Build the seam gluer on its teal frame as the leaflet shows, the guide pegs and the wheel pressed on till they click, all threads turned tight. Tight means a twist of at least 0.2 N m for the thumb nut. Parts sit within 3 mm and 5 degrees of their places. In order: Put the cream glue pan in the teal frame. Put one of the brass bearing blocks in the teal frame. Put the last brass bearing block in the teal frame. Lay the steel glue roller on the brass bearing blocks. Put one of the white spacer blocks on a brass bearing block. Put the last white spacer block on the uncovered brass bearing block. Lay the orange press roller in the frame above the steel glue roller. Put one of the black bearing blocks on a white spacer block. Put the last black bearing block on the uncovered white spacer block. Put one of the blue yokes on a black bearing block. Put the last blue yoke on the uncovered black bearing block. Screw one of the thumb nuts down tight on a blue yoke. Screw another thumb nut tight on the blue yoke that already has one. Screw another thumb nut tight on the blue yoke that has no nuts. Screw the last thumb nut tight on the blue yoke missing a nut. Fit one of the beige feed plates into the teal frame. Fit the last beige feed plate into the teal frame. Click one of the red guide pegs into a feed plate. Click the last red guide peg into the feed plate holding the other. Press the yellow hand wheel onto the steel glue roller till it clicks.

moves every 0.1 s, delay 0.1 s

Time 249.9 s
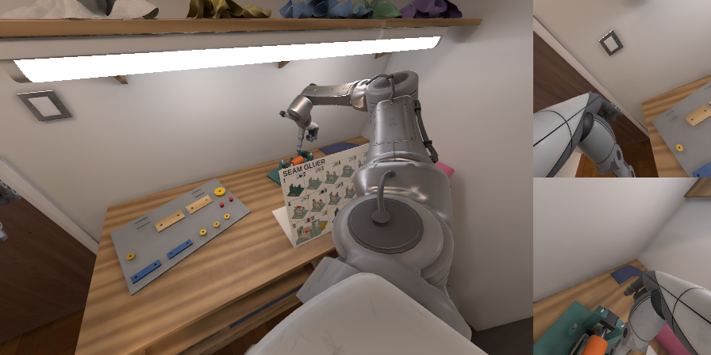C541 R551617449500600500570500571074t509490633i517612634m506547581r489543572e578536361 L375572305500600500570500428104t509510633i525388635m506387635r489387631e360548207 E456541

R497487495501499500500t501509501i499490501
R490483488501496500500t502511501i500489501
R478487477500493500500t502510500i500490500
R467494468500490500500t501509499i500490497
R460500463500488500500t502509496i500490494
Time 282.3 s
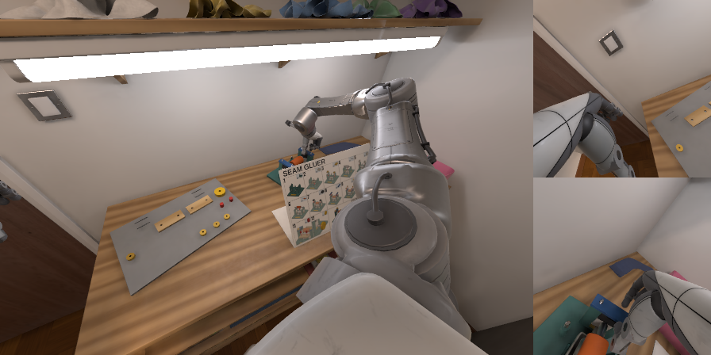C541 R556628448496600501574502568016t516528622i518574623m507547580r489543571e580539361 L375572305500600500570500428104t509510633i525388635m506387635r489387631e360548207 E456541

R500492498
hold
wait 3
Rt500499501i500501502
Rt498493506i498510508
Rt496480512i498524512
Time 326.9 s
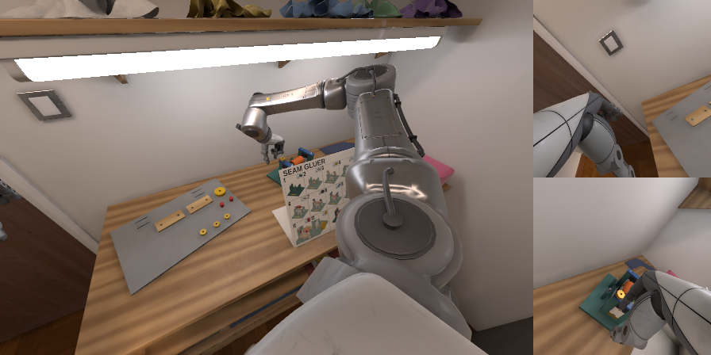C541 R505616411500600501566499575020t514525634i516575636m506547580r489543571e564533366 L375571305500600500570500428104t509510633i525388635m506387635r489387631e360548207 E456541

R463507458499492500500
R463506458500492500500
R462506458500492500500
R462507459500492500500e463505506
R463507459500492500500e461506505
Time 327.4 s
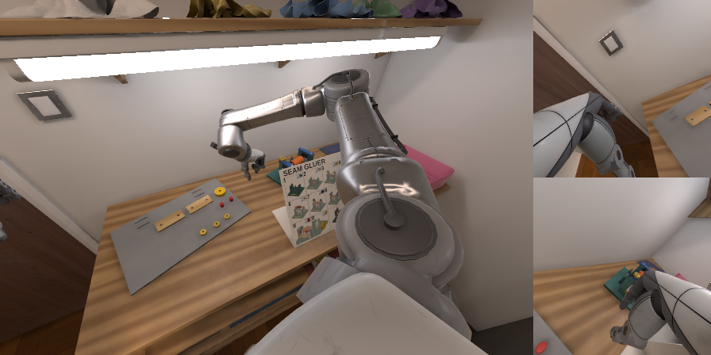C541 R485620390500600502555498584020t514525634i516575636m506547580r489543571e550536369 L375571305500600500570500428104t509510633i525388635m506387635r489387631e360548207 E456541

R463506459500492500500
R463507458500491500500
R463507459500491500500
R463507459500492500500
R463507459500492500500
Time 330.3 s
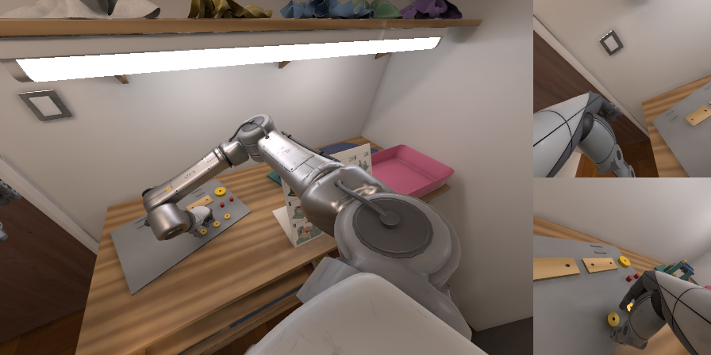C541 R442653350501600503528497596020t514525634i516575636m506547580r489543571e500563361 L376572305500600500570500428104t509510633i525388635m506387635r489387631e361548207 E456541

R502507499
hold
R501501500
hold
Rt500501500i500497500
Rt501505500i500494500
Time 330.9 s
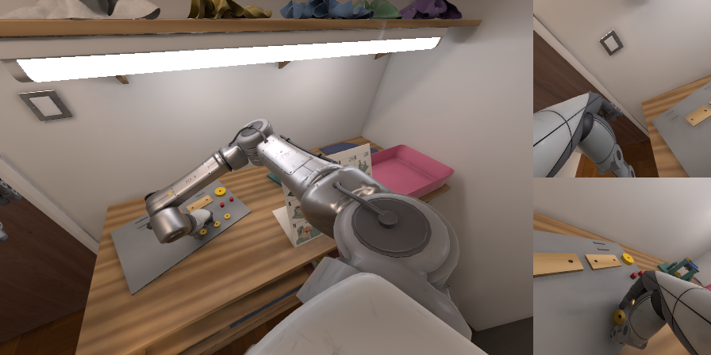C541 R442656350500600502528498596019t514526634i516575636m506547580r489543571e499564361 L375572305500600500570500428104t509510633i525388635m506387635r489387631e360548207 E456541

Ri500494500
Ri500493499
Rt501505500i501493500
Rt501506500
Ri500495500
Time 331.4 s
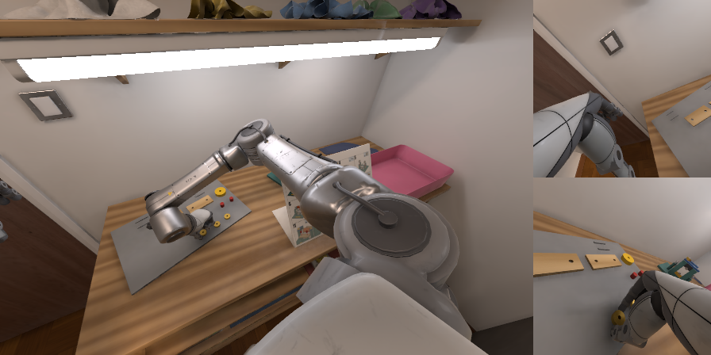C541 R442656350500600502528498596013t515527635i517566636m506547580r489543571e499564361 L375572305500600500570500428104t509510633i525388635m506387635r489387631e360548208 E456541

Rt501505499i500496499
Rt501511497i501491497m500500498r500500498
Rt501517495i502487495m501500496r500500497
Rt502518495i502487495r500500497
Rt502518496i502487496m500500497r500500497
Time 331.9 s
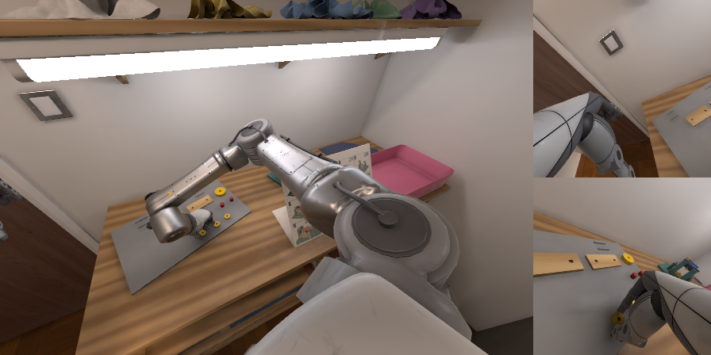C541 R442656349500600502528498596011t515528634i517563635m507547577r489543569e499564361 L375572305500600500570500428104t509510633i525388635m506387635r489387631e360548208 E456541

Rt502518496m500500497r500500497
Rt502518496m500500497r500500497
Rt502518495i502487495m500500497r500501497
Rt502518495m500500497r500501497
Rt502518495m500500497r500501497
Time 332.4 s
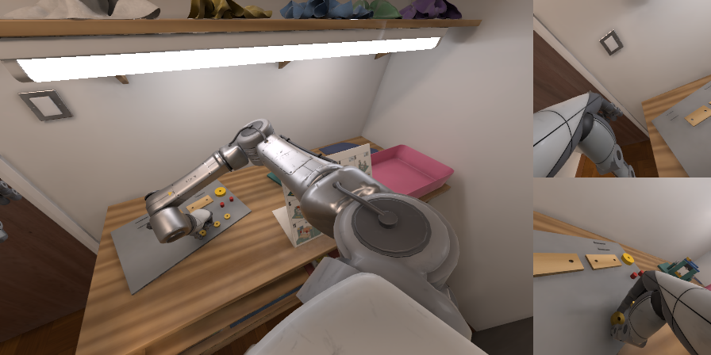C541 R442656349500600502528498596011t515528634i517563635m507547573r489544564e499564361 L375572305500600500570500428104t509510633i525388635m506387635r489387631e360548208 E456541

R501500501t502518496m500500497
R501493501t502518496m500500497r500501498
R502484501t502518496m500501498
R504469501t501517496m500501498r500502499
R507457503t501517496
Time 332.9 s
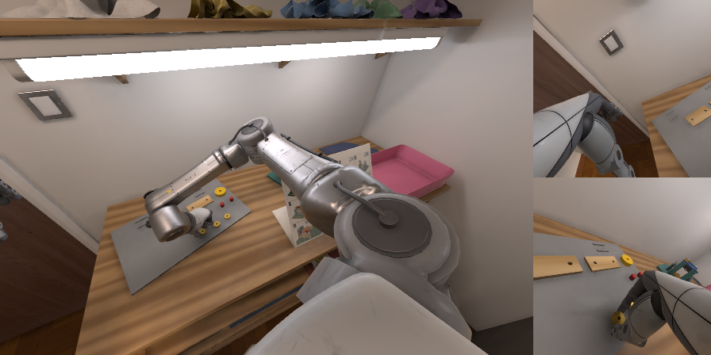C541 R442652350500600502528498596011t515529634i517564635m507548569r489546561e501560362 L376572305500600500570500428104t509510633i525388635m506387635r489387631e361548207 E456541

R514451509t501516496
R521453516t501516496
R529461523500499499500t501517496
R536470527t501517496
R541478530500499500500t501517496
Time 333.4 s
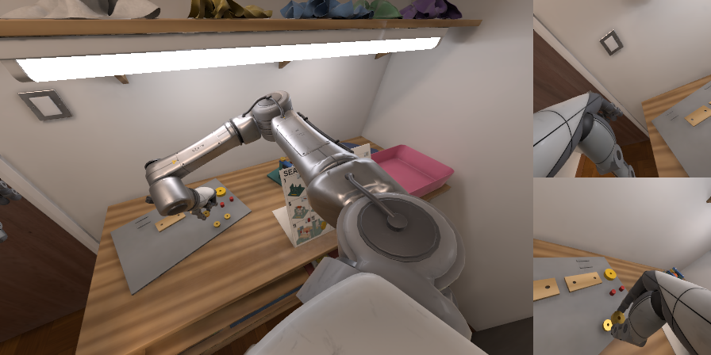C541 R452629357500600503527497596011t515529635i517564635m507548568r489547560e517544368 L376572305500600500570500428104t509510633i525388635m506387635r489387631e361548207 E456541

R543485532500499500500t501516495
R544489533500499500500t501516495
R544490533500499499500t501516495
R543490533500499499500t501516496i503485495
R543490533500499500500t501516496
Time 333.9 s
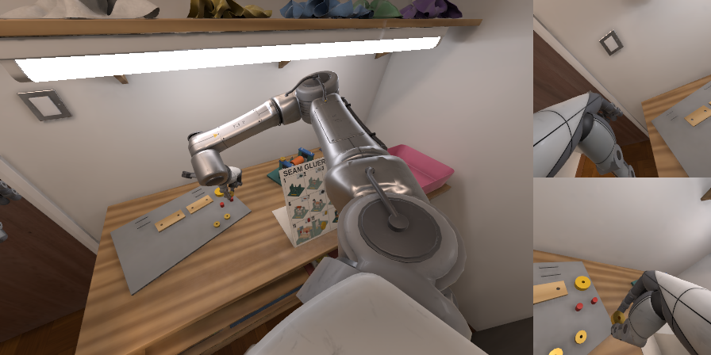C541 R474623375501600502525497597011t515529634i517564636m507548568r489547560e545535370 L375572305500600500570500428104t509510633i525388635m506387635r489387631e360548207 E456541

R543490532500499500500t501516496
R544490532500498500500t501516496
R543490532t501516496
R543490532501499500500t501516496
R543489532501499500500t501516496
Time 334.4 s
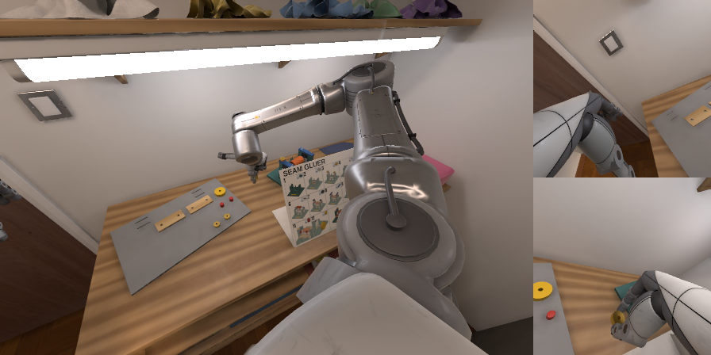C541 R496618392501600502522498597011t515529634i518564636m507548568r489547560e571530363 L375572305500600500570500428104t509510633i525388635m506387635r489387631e360548207 E456541

R543489533t501516496
R543489532500499500500t501516496
R543490532t501516496
R543490532501498500500t501516496
R542492531t501516496
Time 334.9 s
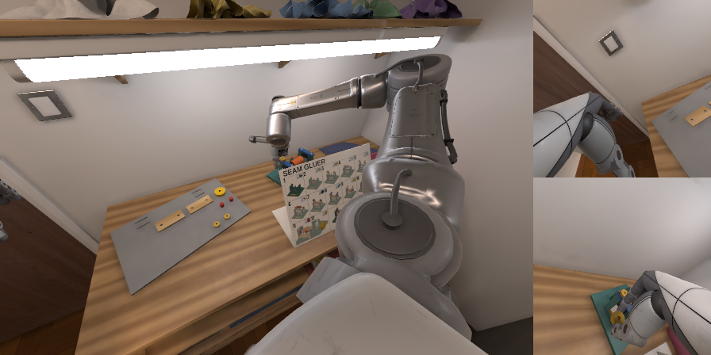C541 R516614408501600502521498598011t515529634i518564636m507548568r489547560e586527355 L375572305500600500570500428104t509510633i525388635m506387635r489387631e360548207 E456541

R536505527t501516496
R528518521500499500500t501516496
R515523511t501516496
R505520503t501516496
R500511498t501516496
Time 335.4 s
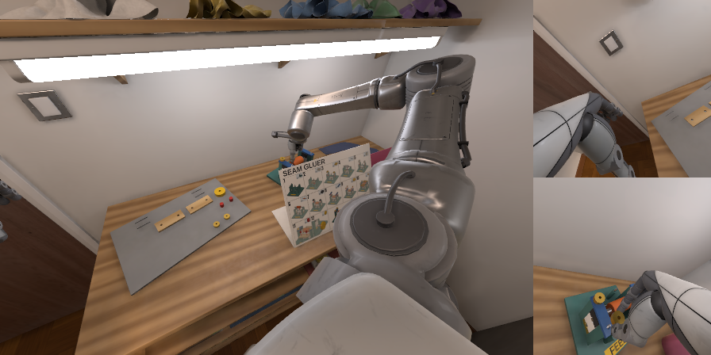C541 R533620421501600502518498598011t515529634i518564636m507548568r489547560e592528352 L375572305500600500570500428104t509510633i525388635m506387635r489387631e360548207 E456541

Rt501516496
Rt501516496
Rt502516496
hold
hold
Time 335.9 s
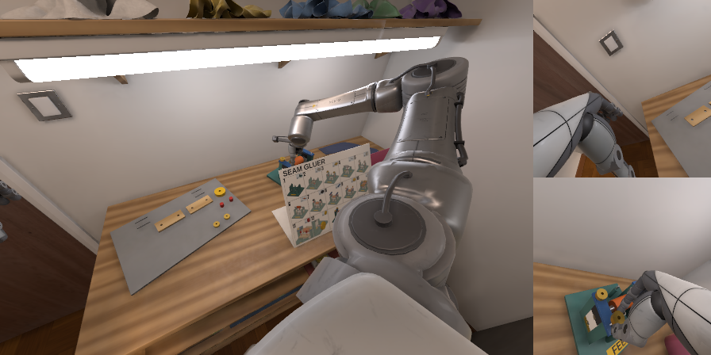C541 R533622421501600502518498598011t515529634i518564636m507548568r489547560e592528352 L375572305500600500570500428104t509510633i525388635m506387635r489387631e360548207 E456541

hold
hold
R499497498
hold
R499498498
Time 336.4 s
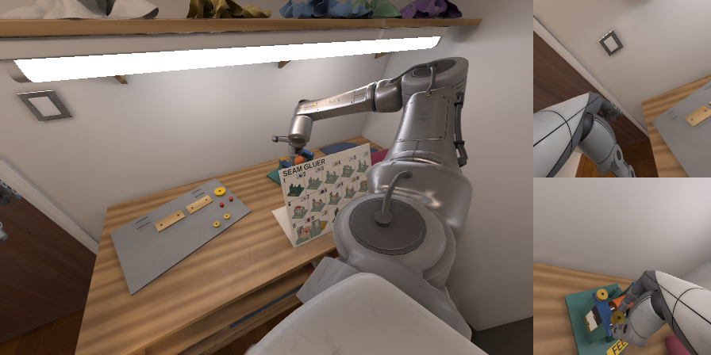C541 R533621421501600502518498598011t515529634i518564636m507548568r489547560e592528352 L375572305500600500570500428104t509510633i525388635m506387635r489387631e360548207 E456541

hold
hold
R501501497
R501503496501500500500e496499502
R501503496
R500502498
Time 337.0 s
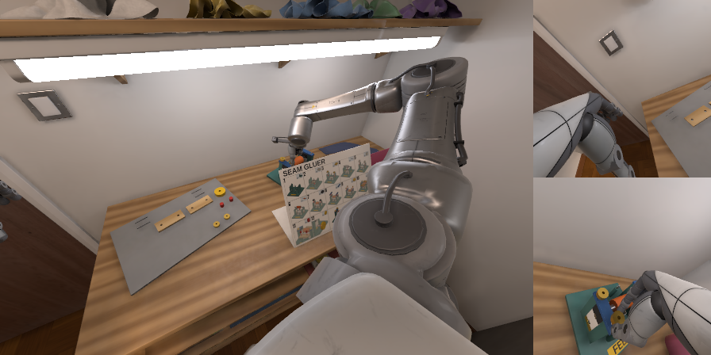C541 R533622420501600503518497598011t515529634i518564636m507548568r489547560e591527352 L375571305500600500570500428104t509510633i525388635m506387635r489387631e360548207 E456541

R500503499
R500504499500501500500
R501502499500508500500
R501500499500515500500
R500499498500519500500
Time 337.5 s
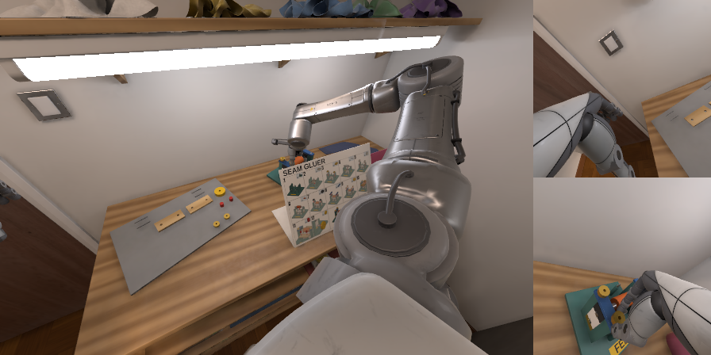C541 R533624420501600503523497597010t515530634i518564636m507548568r489547560e590528353 L375571305500600500570500428104t509510633i525388635m506387635r489387631e360548207 E456541

R498499498500519500500
R499499497500519500500
R501499496500520500500
R500499496500520499500
R500499497500521499500
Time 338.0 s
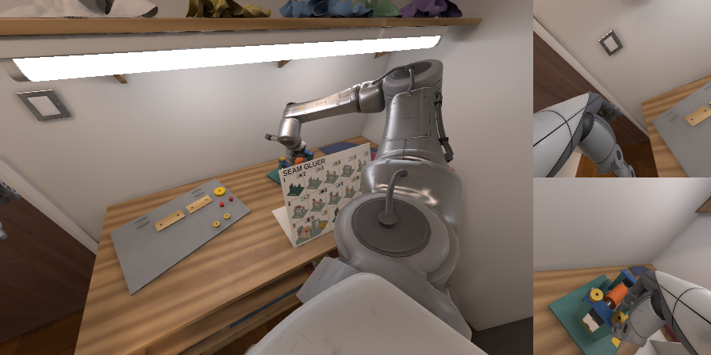C541 R533624420501600503554497584010t515530634i518565636m507548568r489547560e584530357 L375571305500600500570500428104t509510633i525388635m506387635r489387631e360548207 E456541

R500499498500529499500
R500499497500538500500
R500499497500543500500e464512517
R499499497500541500500
R499499497500527499500
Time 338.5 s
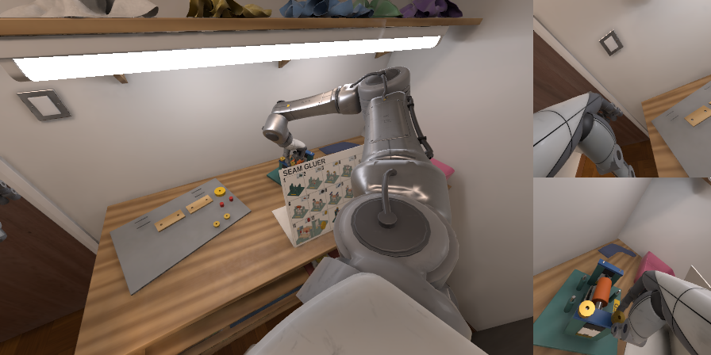C541 R533624419502600502594497534010t515530634i518565636m507548568r489547560e569535365 L375571305500600500570500428104t509510633i525388635m506387635r489387631e360548207 E456541

hold
hold
hold
R499500498499499501500t503511497i501488496
Rt501504499i500496499
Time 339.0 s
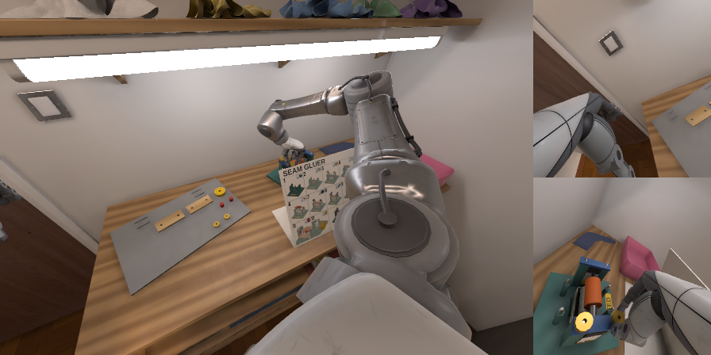C541 R533624419503600501598496518010t515530634i518565636m507548568r489547560e567537366 L375571305500600500570500428104t509510633i525388635m506387635r489387631e360548207 E456541

R498500498500499502500t500499500i500501500
R498501497500499502500
R500501490t500498500
R503500484499500501500i500499499
R509499487t499496500i500500499
